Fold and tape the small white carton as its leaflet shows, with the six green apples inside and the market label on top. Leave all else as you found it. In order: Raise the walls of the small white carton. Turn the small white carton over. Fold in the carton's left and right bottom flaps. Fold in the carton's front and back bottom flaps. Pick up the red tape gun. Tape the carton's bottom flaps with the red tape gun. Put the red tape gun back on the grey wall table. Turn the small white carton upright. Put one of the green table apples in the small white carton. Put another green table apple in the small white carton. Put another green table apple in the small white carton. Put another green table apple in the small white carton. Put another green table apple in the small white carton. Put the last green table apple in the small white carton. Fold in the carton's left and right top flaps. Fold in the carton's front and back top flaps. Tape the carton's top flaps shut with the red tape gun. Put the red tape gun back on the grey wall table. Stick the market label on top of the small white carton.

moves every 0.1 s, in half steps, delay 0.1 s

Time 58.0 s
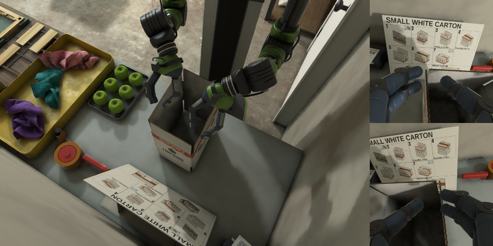C564 R478677360478571433409511541022t500481645i512520646m488519647e485692474 L506678335453563438418496557024t500521645i512480647m488480647e583690426

R600480553520444444500m500501500 L392488444555502477500
R602492583524446440500t500499500 L390506452563496472500
R600498606527450437500 L399526468567492467500
R594502623529458438500 L415550493567490462500
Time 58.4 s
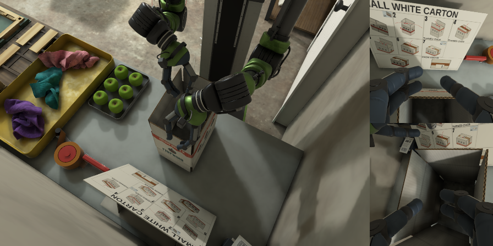C564 R496674369524578442409538515024t500479646i512520647m488520647e484692468 L488678326464586463417489555024t500521645i512480647m488480647e565679401

R589506630532466439500 L431566514565490462500
R582514625536476441500 L454568526553492466500
R574524614539488446500 L475558529539494474500
R556540582536504460500 L490538522522498485500
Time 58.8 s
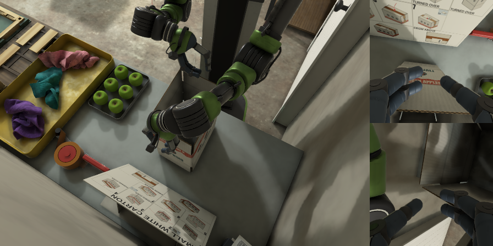C564 R512676391561571465426567509024t500479646i512520647m488520647e489691481 L476690328487599497412490546024t500521645i512480647m488480647e550664387

R538556548531516479500 L498518512511500493500
R518568515522522497500
R503570497514522509500
R496550492507516509500
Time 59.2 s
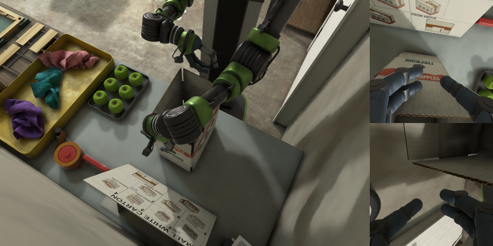C564 R518686399566569471437572527024t500479646i512520647m488520647e493686498 L476693330493600504411491545024t500521645i512480647m488480647e548661386

hold
L502498501
hold
R502498501499500502500
hold
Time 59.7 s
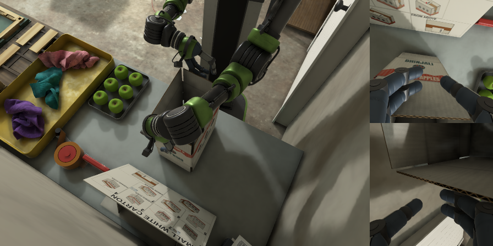C564 R517691398563572469436570532024t500479646i512520647m488520647e493685501 L475693330492600504411491545024t500521645i512480647m488480647e548661386

hold
hold
hold
R501500498 L504498506
R498500493 L507498509
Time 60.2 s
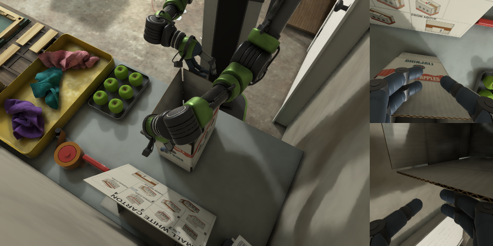C564 R517691397562572469435569532024t500479646i512520647m488520647e493685501 L475693330492600504411491545024t500521645i512480647m488480647e548661386

R495498485 L510498519
R491498478502500505500 L514498526
R487500466507500515500 L519498536
R487502455512500526500 L524500545
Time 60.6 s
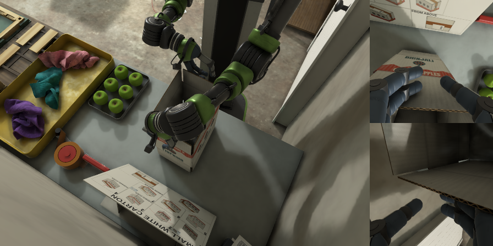C564 R516691394561573470434568532024t500479646i512520647m488520647e492686498 L477693333492600504411491545024t500521645i512480647m488480647e549663387

R486508450513500534500 L525508549503500499500
R487516448511502540500 L524516551505500498500
R488526451505502544500i500499500 L525526549511498493500
R489534454500502547500 L524532547516498491500
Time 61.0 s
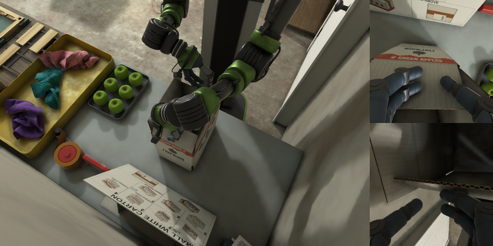C564 R513693386544586476422550538024t500479646i512520647m488520647e487690485 L481695341493600505411491545024t500521645i512480647m488480647e552669393

R487542455495504549500 L523540549520500490500
R485548452493504549500 L525546549522500491500m500499500
R485552454493506542500i500504501 L525552549520500492500
R489554460497504533500 L521552542513500492500
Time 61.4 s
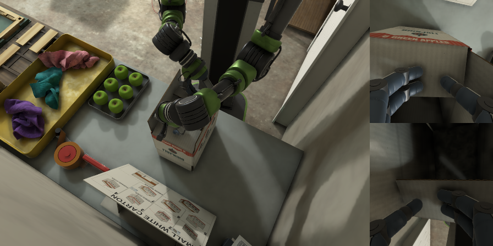C564 R510701377517595474412527539022t500479646i512517646m488520647e484691477 L485701349498599516410491544023t500521645i512480647m488482646e554672396

R494556476 L513556528508500496500m500497501
R498558493499502508500i500501500 L506558513m500499501
R503558510504500501500m500504502 L499560497497500501500
R508556520510500495500 L495556485492500504500i500497501
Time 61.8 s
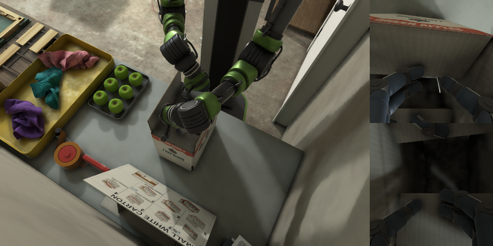C564 R508709373506596473410517540023t500479646i512521647m488517645e483691475 L487710353501598520410492543023t500521645i512482646m488479647e557675399

R512552526519500490500m500505502 L491552478485500507500
R514546531524500487500m500506502 L489546473479500512500i500496501
R516536531526500488500 L487536472479500512500
R515526529523500489500 L488526474481500510500i500496502
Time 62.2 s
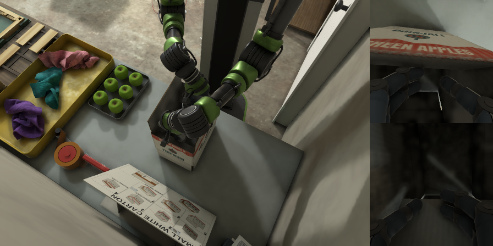C564 R510719377511598484411517542024t500479646i512521647m488519646e483691477 L485720349496599511411492544023t500521645i512481646m488479647e558677401

R513516524m500505501 L490514480487500506500i500496502
R508508518506500496500 L495508485492500504500
R506504513m500504501 L496502492
R504502506501502498500
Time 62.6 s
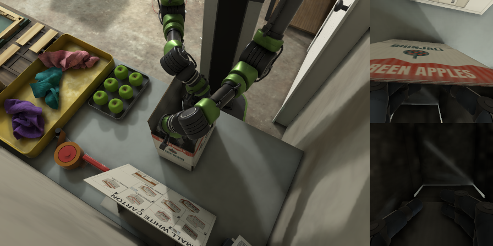C564 R512722381515599492412517544025t500479646i512521647m488521647e483691477 L483723345493600504411492545024t500521645i512480647m488479647e558677401

R506500502 L500500500500502500500
R507500498500504500500m500503501 L502500501500504500500i500498500
R508500496500504500500m500502501 L502500501500506500500
R508500496500506500500
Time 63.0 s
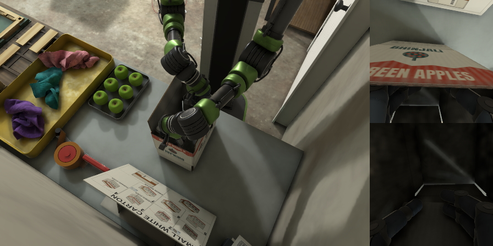C564 R513722381515599492412517545026t500479646i512521647m488523647e483691477 L483723345493600504412492546025t500521645i512479647m488479647e558677401

R508500496500506500500m500499500 L501498503500506500500
R508500496500506500500 Li500499500
R509500499500506500500m500498499 L501498503499506502500
R509500499m500497499 Li500501500
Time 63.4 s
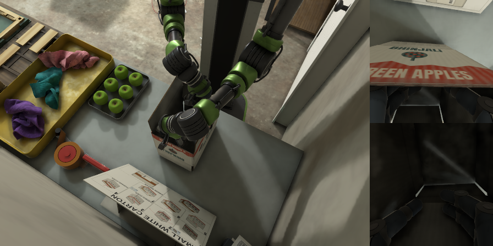C564 R514722380515599492414517548026t500479646i512521647m488523648e483691477 L483723345493600504413492549025t500521645i512478647m488479647e558677401

R509498499498504499500 L501500503500506500500
R507498498500504500500m500497500
R506498500500504500500 L501500503500504500500i500501500
R504500499500504500500 Li500502500
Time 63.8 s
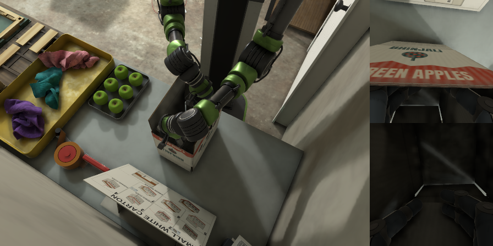C564 R515722380515599491415517550025t500479646i512520647m488521647e483691477 L483723345493600504414492551025t500521645i512479647m488479647e558676400

Rm500497499 L502498501500502500500
hold
hold
Rm500497499 Li500501499
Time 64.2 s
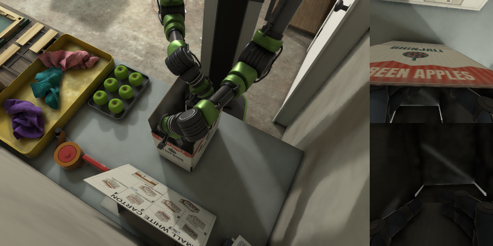C564 R515722379515598491416517551024t500479646i512520647m488521647e483691477 L483723345493600504415492552024t500521645i512480647m488479647e558676400

hold
R502496501 L501498504
R496490492494500504500 L506492513505500498500i500501500
R490482481487500508500 L513482524510500495500
R487468476481500512500m500498499 L518468528516500491500
R488454479478500513500 L516454525519500490500
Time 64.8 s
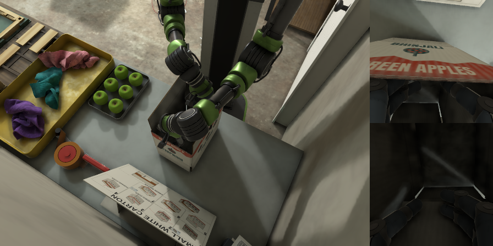C564 R514721378513598488415517551024t500479646i512521647m488519646e483691476 L484722347494600507415491552024t500521645i512480646m488479647e558676400

R493440489481500512500 L511438517517500489500
R498430499484500509500m500501500 L504428506513500492500
R502430507 L499430497
R507434511496500499500 L496436492502502501500
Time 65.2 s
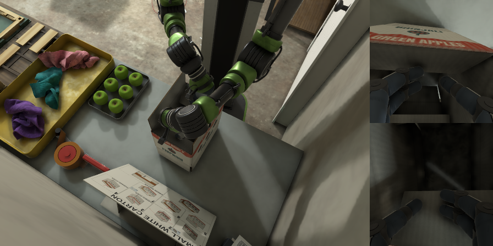C564 R512711375506597476414517548023t500479646i512521647m488518646e483691476 L486712350500599517414492551024t500521645i512481646m488479647e556674398

R503440514500500487500m500501501 L499440491490502511500i500499500
R500438517503498474500m500501501 L504440489475500521500
R496430522504498459500 L507436488463500531500
R492422527504496453500 L509432486457500538500
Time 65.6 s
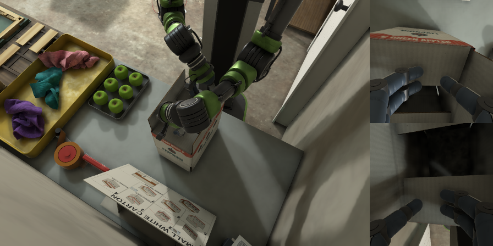C564 R513700376512596475415523548024t500479646i512521647m488519646e483692475 L485701348495599512415490552024t500521645i512480646m488479647e556673397

R479426522503498456500 L515434488459500538500
R462436516499498468500 L526440492463500533500
R433442510493500478500 L553442500466494524500
R408442507488502487500 L581438506469488516500
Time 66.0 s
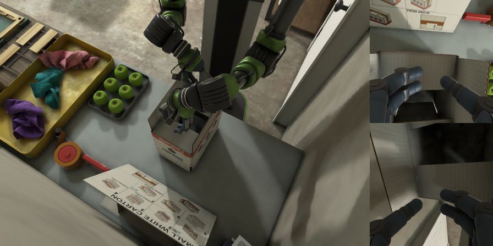C564 R510687380537590477423544547024t500479646i512521647m488520647e485692473 L487689345473595487418484555024t500521645i512480646m488479647e563680403

R394452506486504491500 L600420506468482512500
R394470506486502493500 L600408504467480509500
R409500504491502488500 L590420509470482506500
R430530500495500483500 L579448518477488500500
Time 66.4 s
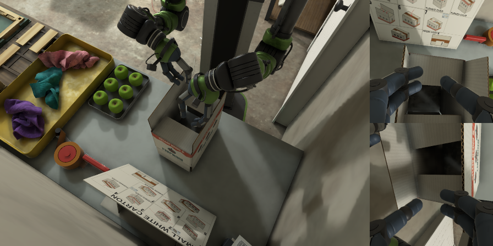C564 R492678381544585469428553544024t500479646i512521647m488520647e485692469 L502676345466588466415487550024t500521645i512480646m488480647e572685411

R454552498501500479500 L569496538491496490500
R473558499504500478500 L568536554503502480500
R489542500504502484500 L563572572516508474500
L561588579523510470500
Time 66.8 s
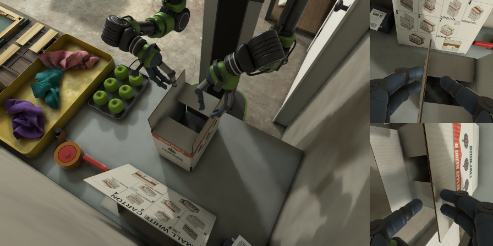C564 R482685381554578468435562544024t500479646i512521647m488520647e485692469 L516672350471585457412494547024t500521645i512480646m488480647e578688417

L554584575523510472500
L542566562521508478500
L524538539514506486500
L510518519
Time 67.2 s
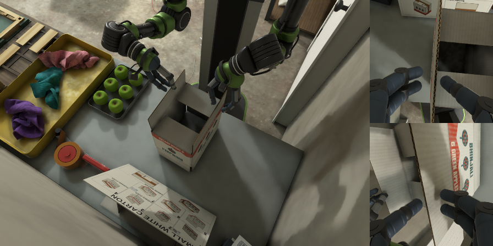C564 R482688381556577468438564545024t500479646i512521647m488520647e486692470 L526687363484594469415502552024t500521645i512480646m488480647e583691427

hold
hold
hold
R501498498500494500500 L497498509500496500500
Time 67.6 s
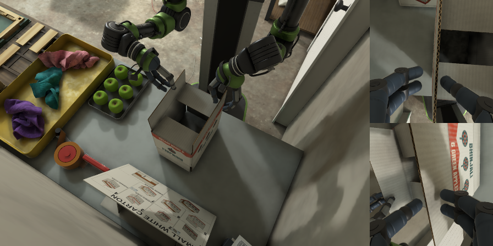C564 R482688381556577468437564545024t500479646i512521647m488520647e486692470 L527689365486595473416503554024t500521645i512480646m488480647e584691428

R502498494500490500500 L489496517498492499500
R510498489 L484498520498492499500
R522498487 L478498520
R536498481 L474500520497498501500
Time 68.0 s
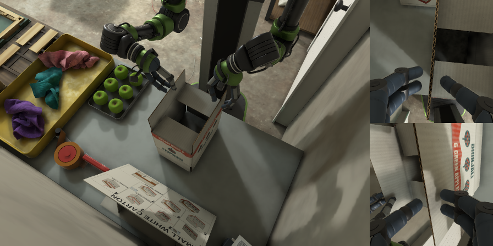C564 R482688380557577471436564542024t500479646i512521647m488520647e484692468 L526689367487595472414504551024t500521645i512480646m488480647e584691429

R547500476 L468500523494500500500
R552508474i500499500 L466504524492502499500m500501499
R553516472 L463508525492502499500
R547522475 L463514525492502499500i500503499
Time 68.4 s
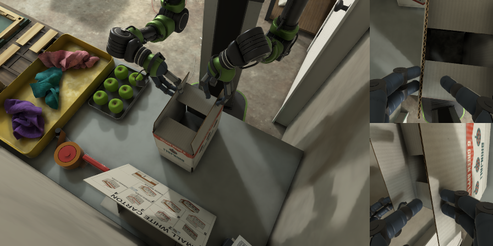C564 R489688376557577471435564542025t500479646i512521647m488521647e484692468 L520689370488594469414506550027t500521645i512477647m488477648e584691431

R542526479 L464518523492502499500i500505499m500507498
R536528483 L467522522492502499500i500506499m500508498
R530530487 L469526521494502500500i500507499m500510498
R525530490i500498500m500497499 L474530520494502500500m500511498
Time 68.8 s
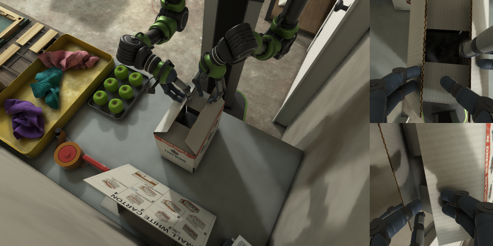C564 R496692371557577471435563542025t500479646i512521647m488522647e484692469 L514692374489593464414510550028t500521645i512477647m488474648e584691433

R520530492 L477534517492502499500i500505499m500512497
R517528493i500498500m500499500 L479538516492502499500i500502499m500513497
R515528495 L483542513494500500500i500498500m500513497
R510526495m500501500 L488540510496500501500t500504501
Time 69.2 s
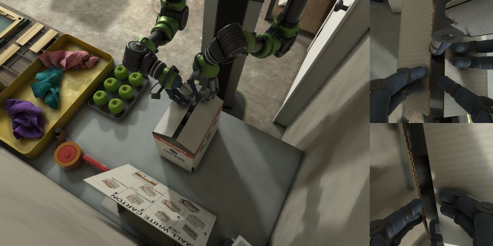C564 R500697369557577471435564542023t500479646i512518646m488519646e485692470 L510697377490591459415513551020t500518645i512483646m488479646e586692436

R507524498i500501501 L493536508t500505502
R504518499i500502501 L495530507t500506502m500502500
R502514501i500502501 L497524503t500507502m500499501
R502506501i500502501 L496518499t500506501m500498501
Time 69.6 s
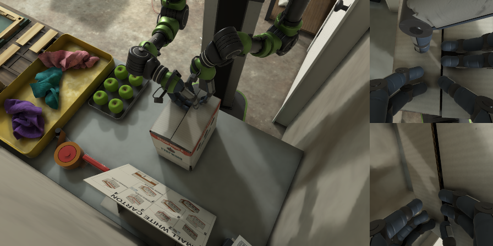C564 R501701369557577471435564542023t500479646i512519646m488520646e485692471 L508703378490590457415514550018t500519645i512481646m488487644e589692438

Rm500499500 L496518494m500497502
Lm500496502
Ri500500499 Lm500496502
L499512496m500496502
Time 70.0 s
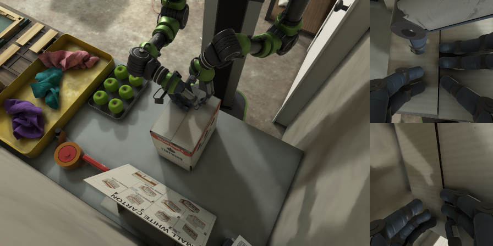C564 R502702369557577471436564542024t500479646i512520647m488520646e485692471 L507704378490590457415514550021t500521645i512481646m488484645e589692438

Lm500496502
Lt500504502m500496502
Lm500496502
hold
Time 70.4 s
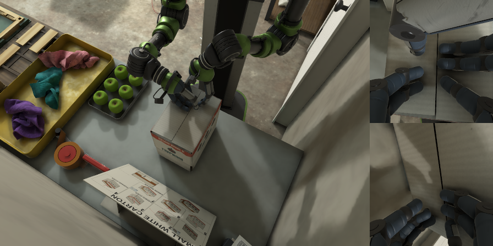C564 R501702369557577471436564542024t500479646i512520646m488520646e485692471 L507704377489590457415514550022t500521645i512481646m488481646e589692438

R498500499 Lm500497502
R499500497 Lt500505502
Lt500506502m500498501
hold
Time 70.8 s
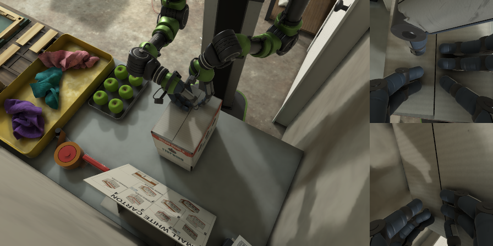C564 R501702369557577471436564542024t500479646i512520646m488520646e485692471 L507704377489590457415513550023t500520645i512481646m488479647e589692438

hold
Lm500499500
Lt500506502
R495494502
R479476505 Lt500507502m500500501
R461458507 Lm500501500
R448448509502502501500
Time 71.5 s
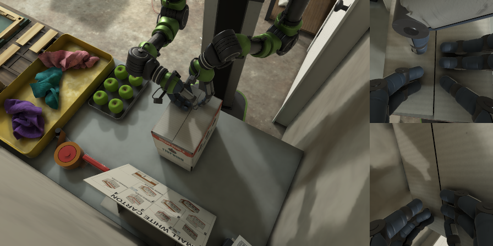C564 R500701369557577471436564542024t500479646i512520646m488520646e485692470 L507704377489590457415513550023t500520645i512481646m488479647e589692438

R435454504506506500500t500494500i500506500m500506500
R413478488515518501500t500487500i500513500m500513500
R394506470525528501500 Lt500507503
R378534456532540499500
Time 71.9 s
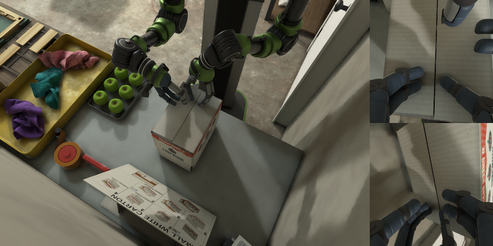C564 R489693369556578471437562547035t500473646i512526646m488525646e483692465 L507704377489590457415513550023t500521645i512481646m488479647e589692438

R371550450537546498500
R370560449539548497500
R370566449539550497500 L503514499499500497500m500501500
R369570451537550496500
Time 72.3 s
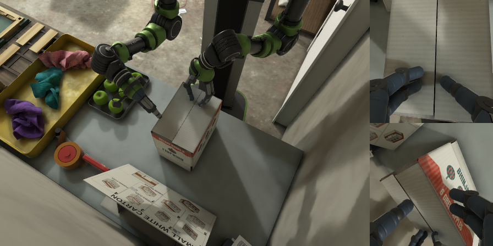C564 R466701361551583475454550573050t500466646i512533646m488533646e476691456 L507704377489590457415513551023t500521646i512481646m488479647e589692438

R370574453537552496500 Lm500501499
R372576454537552496500 Lt500508501
R375580453537554498500
R376582453536554500500 Lm500502500
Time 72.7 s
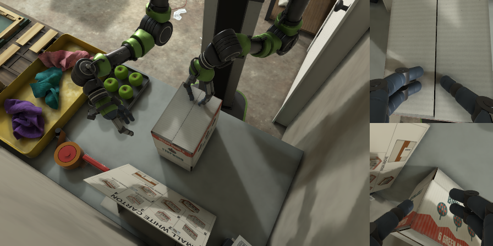C564 R443714353547586480482532593050t500466646i512533646m488533646e467688446 L507704377489589457415514551024t500521646i512481646m488479646e589692439

R379584452533556501500
R381586453533558508500 L503512499t500502501i500501500m500500501
R383588454531558513500 Lt500495499i500503499m500502500
R385588454529558521500 Lt500491497i500506498m500505499
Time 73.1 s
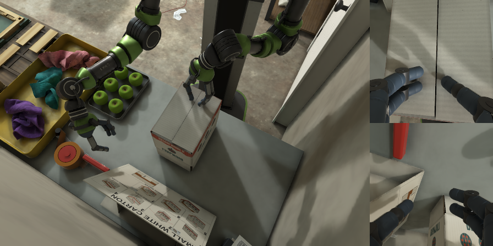C564 R421729344542589484515510598050t500466646i512533646m488533646e456682436 L507704377489589457415514551024t500522645i512481646m488480646e589692439

R392584457524554528500 Lt500492497
R415572465519542530500 Lt500496499i500503499m500505499
R441556475512528526500 Lt500501501i500499501m500503500
R471532487 Lt500503502i500497501m500501500
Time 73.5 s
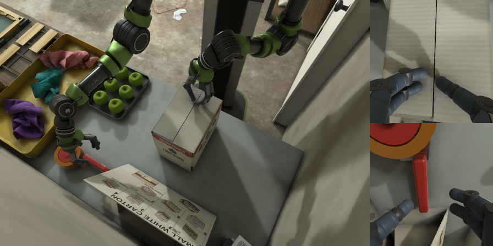C564 R400744337526596488545498589050t500466646i512533646m488533646e448673425 L507705377490590457415515550013t500514642i512486645m488481645e589692439

Lt500504502i500497501m500501501
Lt500504502i500497501
R502500501499500504500 Lt500505502m500500501
hold
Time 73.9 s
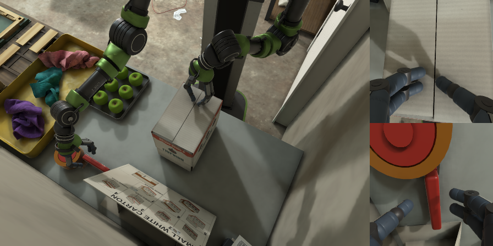C564 R396748335519598490551499586050t500466646i512533646m488533646e447671422 L507704377490589457415515550015t500515643i512483646m488482645e589692439

Li500499500m500499501
R502502501 Li500499500
R504514501
R503528503 Li500499500
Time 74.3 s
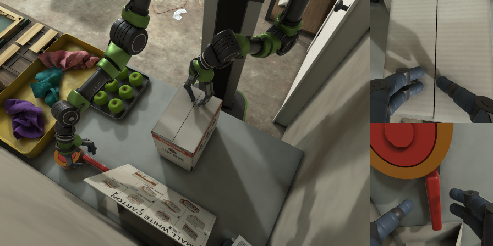C564 R396748335518598489551500586050t500466646i512533646m488533646e447671422 L507704377490589457415515550016t500515644i512482646m488482645e589692439

R502538505
R502540505500498500500
R502540505
R504536506t500505500i500495500m500495500 Lt500505501
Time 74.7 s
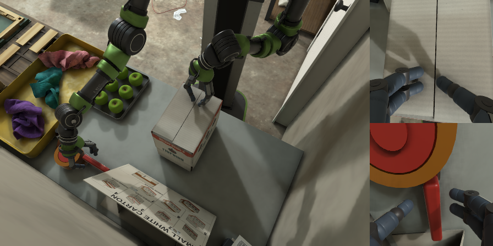C564 R396754336518598489550500586050t500466646i512533646m488533646e446670420 L507704377490589457415515550017t500515644i512481646m488482645e589692439

R502522505
Rt500505500i500495500 Lt500505502
Rt500505500i500495500m500495500 Lm500498501
Rt500505500i500495500m500495500
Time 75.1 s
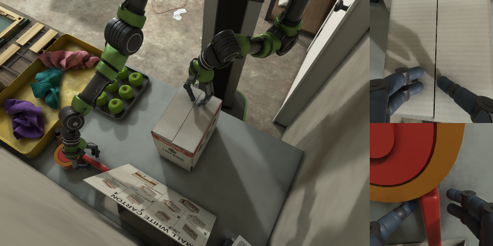C564 R397760336518598490550500587041t500470646i512529646m488529646e444667418 L507704377490589457415515550017t500516644i512481646m488482645e589692439

Rt500505500i500495500
Rt500505500i500495500m500496500
Rt500505500i500495500m500496500
Rt500505500i500495500m500496500
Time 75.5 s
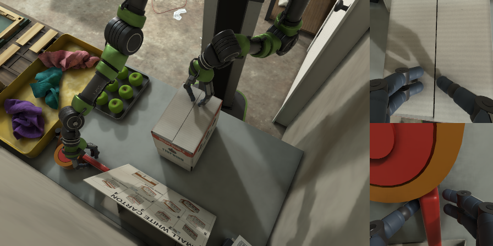C564 R396759336518598489550500587030t500476646i512523646m488524646e444667418 L507704377490589457415515550017t500516644i512481646m488482645e589692439

R502498501t500505500i500495500m500496500
Rt500505500i500495500m500496500
Rt500500499i500495500m500496500
Rt500499500i500500499m500496500
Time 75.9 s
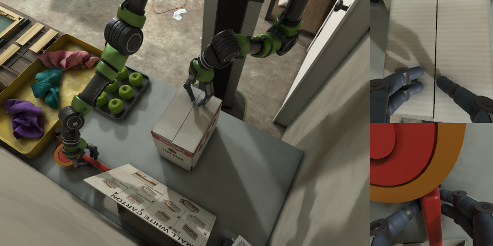C564 R396759336518598489550500587020t500482646i512518647m488519646e444667418 L507704377490589457415514550017t500516644i512481646m488482645e589692439

Rt500510496i500493497m500495498
Rt500524490i500485494m500487495
Rt500533482i500476490m500478490
R503490503499500496500t500532482i500475489m500476489
